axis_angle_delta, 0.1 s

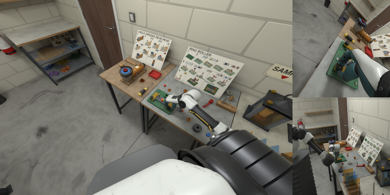R 381 -344 51, 1 -1 -100, 88 47 0, 16, tips 10 31 124, 24 62 125, 7 63 125, -10 40 59, -21 39 53. Base. Head -22 52. Camera 58 -34 701, 57 -23 -79, -38 -93 0

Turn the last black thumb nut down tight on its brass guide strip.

position: 0.1 -0.1 0.0; rotation: 0.01 0.00 -1.00 4.9; gripper: 0.1; thumb: 1.0 2.9 -1.2; index: -0.3 -1.1 -0.4; middle: -0.1 -1.4 -0.7; ring: 0.0 0.1 -0.1; little: 0.0 0.0 -0.1
base: 0.0 0.0 0.0
